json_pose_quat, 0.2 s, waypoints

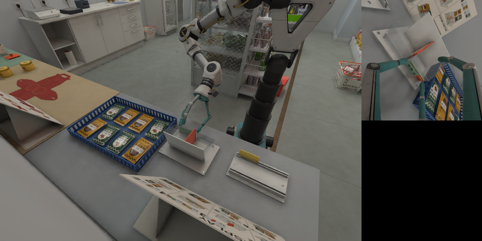R 508 -343 79, 82 -14 -55, 12 -90 41, 94, tips 0 -51 199, 50 29 200, -44 27 200. Base. Camera 1026 -154 617, -68 -29 -68, -37 93 -3
{"arm": {"position": [0.508, -0.343, 0.079], "rotation": [0.159, 0.867, 0.150, 0.447], "gripper": 0.094, "thumb": [0.000, -0.051, 0.199], "index": [0.050, 0.029, 0.200], "middle": [-0.044, 0.027, 0.200]}, "base": [0.000, 0.000, 0.000]}

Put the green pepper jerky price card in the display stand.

{"arm": {"position": [0.493, -0.310, 0.091], "rotation": [0.159, 0.873, 0.153, 0.436], "gripper": 0.102, "thumb": [0.000, -0.058, 0.200], "index": [0.053, 0.031, 0.200], "middle": [-0.049, 0.029, 0.200]}}
